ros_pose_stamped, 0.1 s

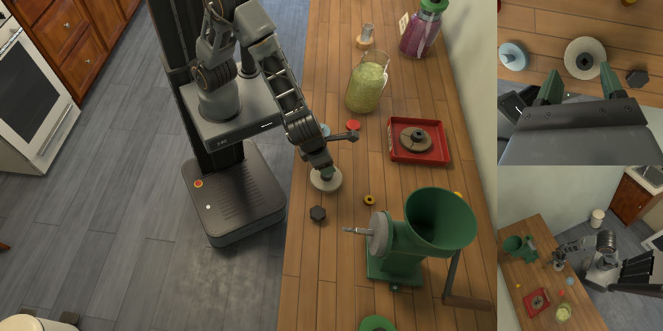R 448 180 106, 10 41 -91, 97 -25 0, 62. Base. Camera 836 -194 890, -51 18 -84, 41 91 -5
pose: {position: {x: 0.4479, y: 0.1801, z: 0.1056}, orientation: {x: -0.773, y: -0.597, z: -0.168, w: 0.133}}
gripper: {position: 0.0616}
base: {forward: 0.0000, left: 0.0000, turn_left: 0.000}

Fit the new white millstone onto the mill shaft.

pose: {position: {x: 0.4477, y: 0.1771, z: 0.1036}, orientation: {x: -0.769, y: -0.604, z: -0.165, w: 0.132}}
base: {forward: 0.0001, left: 0.0000, turn_left: 0.000}
